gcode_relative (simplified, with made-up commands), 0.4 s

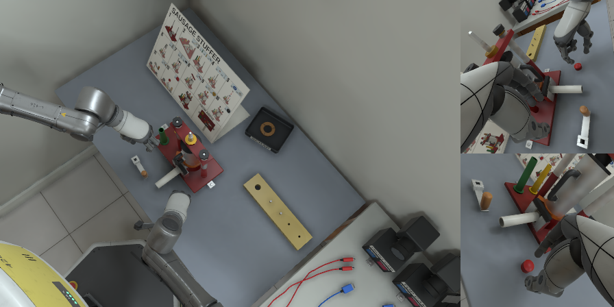R 430 -1 56, 0 0 -100, 91 42 0, 22, tips 14 24 134, 16 78 136, 7 47 80, -11 44 71. L 495 207 165, 0 0 -100, -44 90 0, 38, tips 14 -24 134, 25 -78 135, 7 -78 135, -11 -43 71. Base. Camera 324 -216 1340, 27 15 -95, 65 -76 7

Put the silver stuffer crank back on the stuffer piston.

T1 G91 G1 X0.0 Y0.0 Z0.0 A0.0 B0.0 C0.0 S21.4
T2 G91 G1 X-15.5 Y9.4 Z-32.0 A0.1 B0.1 C15.9 S38.3
